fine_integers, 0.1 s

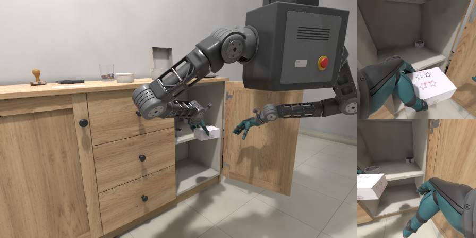R 378 -101 475, 13 55 -83, 98 -21 1, 96, tips 16 -12 123, 21 104 125, 4 106 125, -13 106 122. L 429 119 507, 4 -53 -85, -100 -8 1, 78, tips 16 -1 124, 21 -93 126, 4 -94 125, -13 -94 121. Base. Camera -594 678 875, 90 -36 -24, -37 -93 -1
37804,-10069,47503,-21018,-16953,-6502,9600,1554,-1238,12294,2106,10444,12466,384,10591,12540,-1263,10646,12163,42929,11854,50688,19939,-18280,5610,7762,1555,-92,12436,2118,-9330,12568,394,-9378,12530,-1256,-9383,12126,0,0,0

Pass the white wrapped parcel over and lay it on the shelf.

37947,-11202,46502,-21045,-16949,-6506,9600,1547,-1247,12340,2103,10503,12455,389,10610,12537,-1258,10599,12155,46824,11020,50984,20777,-17633,5858,6240,1562,-2255,12426,2107,-8064,12657,403,-8728,12522,-1246,-9085,12142,-3,2,5
